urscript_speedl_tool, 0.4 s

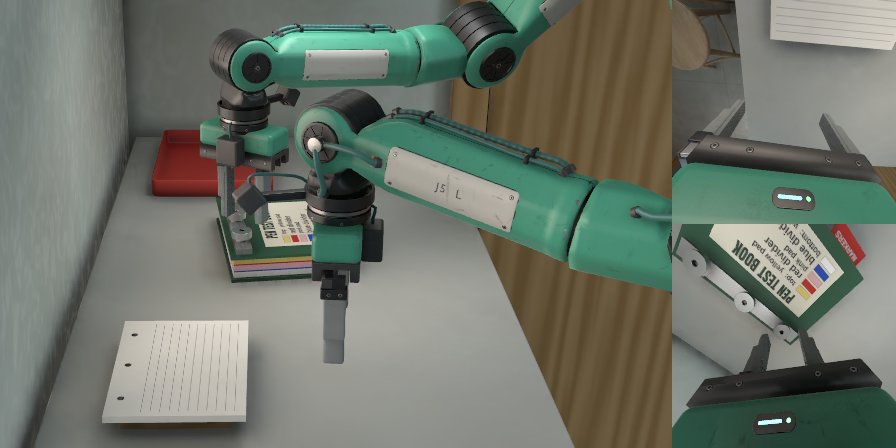R -109 578 1407, 0 100 0, 89 0 -45, 42. L 15 547 1031, 0 100 0, 4 0 100, 110. Base. Camera 668, 1 39 92, 100 -3 0

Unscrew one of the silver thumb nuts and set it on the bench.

speedl(in_tool([-0.001, -0.008, 0.001, 0.00, 0.00, 0.00]), a=5) # right
rq_move(158) # right
speedl(in_tool([0.000, 0.000, 0.000, 0.00, 0.00, 0.00]), a=5) # left
rq_move(0) # left
set_base([0.000, 0.000, 0.000])
